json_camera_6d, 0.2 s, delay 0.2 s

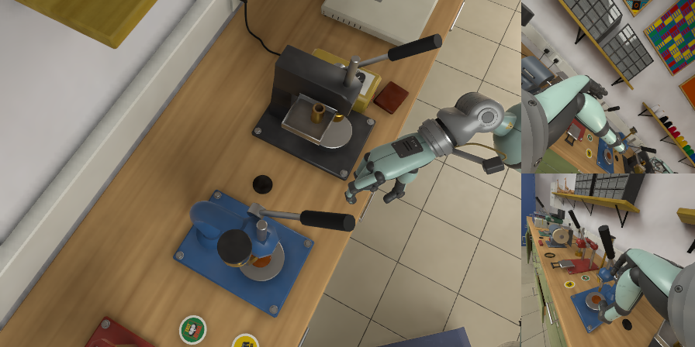R 190 48 719, -28 68 68, -92 0 -38, 39, tips 15 10 114, 15 84 115, 6 44 74, -10 40 66. L 104 630 309, -1 -91 42, 100 2 8, 96, tips 15 12 123, 21 -106 124, 4 -106 125, -13 -107 122. Camera 991, 1 -37 -93
{"right": {"position": [0.190, 0.048, 0.719], "rotation": [0.261, 0.733, -0.628, -0.925, 0.003, -0.381], "gripper": 0.039, "thumb": [0.015, 0.010, 0.114], "index": [0.015, 0.084, 0.115], "middle": [0.006, 0.044, 0.074], "ring": [-0.010, 0.040, 0.066]}, "left": {"position": [0.104, 0.630, 0.309], "rotation": [0.077, -0.422, -0.903, 0.997, 0.021, 0.076], "gripper": 0.096, "thumb": [0.015, 0.012, 0.123], "index": [0.021, -0.106, 0.124], "middle": [0.004, -0.106, 0.125], "ring": [-0.013, -0.107, 0.122]}}

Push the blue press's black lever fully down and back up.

{"right": {"position": [0.196, 0.052, 0.635], "rotation": [0.454, 0.744, -0.490, -0.845, 0.185, -0.501], "gripper": 0.039, "thumb": [0.015, 0.010, 0.114], "index": [0.015, 0.084, 0.115], "middle": [0.006, 0.044, 0.074], "ring": [-0.010, 0.040, 0.066]}, "left": {"position": [0.103, 0.629, 0.309], "rotation": [0.078, -0.423, -0.903, 0.997, 0.021, 0.076], "gripper": 0.096, "thumb": [0.015, 0.012, 0.123], "index": [0.021, -0.106, 0.124], "middle": [0.004, -0.106, 0.125], "ring": [-0.013, -0.107, 0.122]}}
